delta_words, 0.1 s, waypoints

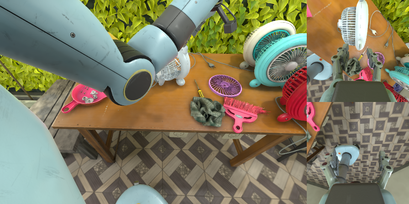R 489 279 52, 0 100 0, 68 0 -73, 104. L 123 229 490, -14 89 43, 78 -17 61, 52. Camera 515, 0 77 63, 100 0 0

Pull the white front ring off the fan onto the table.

R right 0 L left 1 down 8 away 4 tipaway 0 close 8
